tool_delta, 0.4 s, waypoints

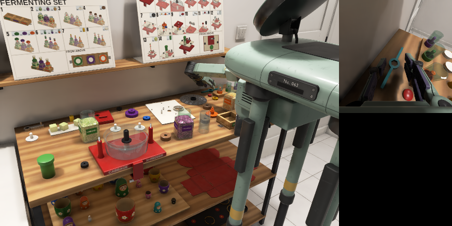R 269 585 1612, 54 59 60, 81 -18 -56, 46. Base. Camera 632, 1 44 90, 100 -3 0

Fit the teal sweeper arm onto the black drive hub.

R489494524501500499500 B500500500
